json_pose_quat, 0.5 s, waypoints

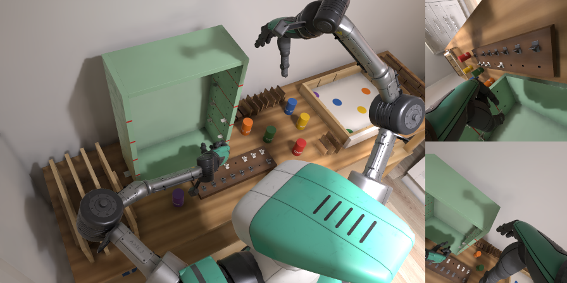R 467 -169 557, 0 0 -100, 100 0 0, 96, tips 15 -12 123, 21 106 124, 4 106 125, -13 107 122, -28 104 102. L 527 -60 134, 91 -9 -39, 29 83 48, 9, tips 15 -30 125, 15 -64 125, 6 -43 74, -10 -40 66, -21 -39 60. Base. Camera -32 327 1126, 47 -34 -81, -46 -88 10
{"right": {"position": [0.467, -0.169, 0.557], "rotation": [0.001, -0.707, -0.707, 0.000], "gripper": 0.096, "thumb": [0.015, -0.012, 0.123], "index": [0.021, 0.106, 0.124], "middle": [0.004, 0.106, 0.125], "ring": [-0.013, 0.107, 0.122], "little": [-0.028, 0.104, 0.102]}, "left": {"position": [0.527, -0.060, 0.134], "rotation": [0.537, 0.267, 0.791, 0.122], "gripper": 0.009, "thumb": [0.015, -0.030, 0.125], "index": [0.015, -0.064, 0.125], "middle": [0.006, -0.043, 0.074], "ring": [-0.010, -0.040, 0.066], "little": [-0.021, -0.039, 0.060]}, "base": [0.000, 0.000, 0.000]}

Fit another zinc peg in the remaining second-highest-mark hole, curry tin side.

{"left": {"position": [0.484, -0.055, 0.121], "rotation": [0.315, 0.145, 0.936, 0.064]}}
